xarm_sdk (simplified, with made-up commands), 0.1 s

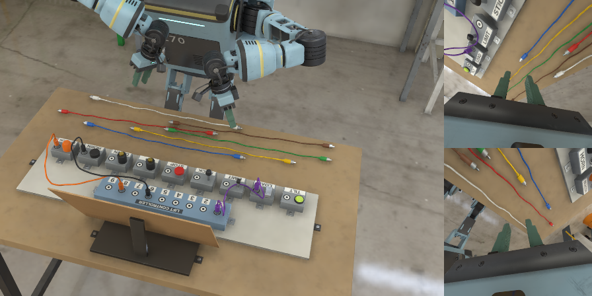R 352 -96 164, 8 -33 -94, 86 -46 23, 32. L 463 264 165, 9 33 -94, -89 -40 -22, 32. Base. Camera 1641 486 1234, -69 -15 -71, -25 97 4
right.set_servo_cartesian([352.2, -95.6, 164.3, 166.0, 14.3, 58.2])
right.set_gripper_position(248)
left.set_servo_cartesian([463.5, 263.7, 165.2, -166.8, 14.9, -62.4])
left.set_gripper_position(247)
base.move(0.0, 0.0, 0.0)

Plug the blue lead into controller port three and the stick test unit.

right.set_servo_cartesian([361.4, -108.7, 157.2, 166.4, 16.4, 59.2])
right.set_gripper_position(310)
left.set_servo_cartesian([465.0, 266.0, 158.1, -167.2, 17.1, -63.6])
left.set_gripper_position(309)
base.move(-0.2, 0.0, 0.0)
